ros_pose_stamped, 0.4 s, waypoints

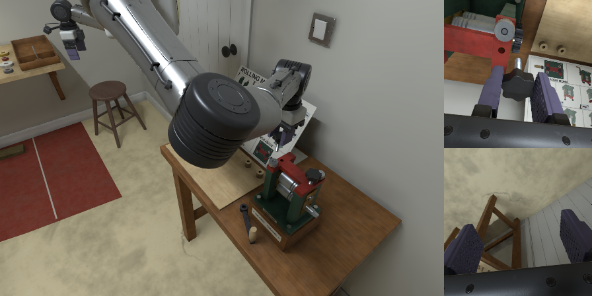R 392 -400 289, 0 0 -100, 0 -100 0, 94. L -339 290 307, 0 -1 -100, 52 -85 1, 36. Base. Camera -116 827 767, -9 -73 -67, -99 11 0
right_pose: {position: {x: 0.3919, y: -0.3999, z: 0.2888}, orientation: {x: -1.000, y: 0.000, z: 0.000, w: 0.000}}
right_gripper: {position: 0.0940}
left_pose: {position: {x: -0.3387, y: 0.2901, z: 0.3069}, orientation: {x: 0.963, y: 0.270, z: 0.001, w: 0.004}}
left_gripper: {position: 0.0356}
base: {forward: 0.0000, left: 0.0000, turn_left: 0.000}

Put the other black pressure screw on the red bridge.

right_pose: {position: {x: 0.3913, y: -0.3994, z: 0.2884}, orientation: {x: -1.000, y: 0.000, z: 0.000, w: 0.000}}
left_pose: {position: {x: -0.3478, y: 0.3148, z: 0.3058}, orientation: {x: 0.945, y: 0.326, z: -0.001, w: 0.003}}
left_gripper: {position: 0.0005}
